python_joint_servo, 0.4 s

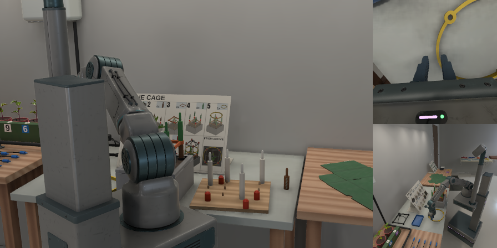R joints -69 58 14 68 -14 55 71, 209 632 794, -1 1 -100, 24 -97 -1, 24. Torso joints 461. Base. Camera -651 -845 1367, 69 69 -24, 70 -71 -3
arm.servo_j([-1.206, 1.005, 0.244, 1.190, -0.241, 0.966, 1.237])
arm.gripper.move(0.024)
torso.move(0.461)
base.move(0.000, 0.000, 0.000)

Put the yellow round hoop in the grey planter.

arm.servo_j([-1.199, 1.033, 0.253, 1.211, -0.268, 0.923, 1.254])
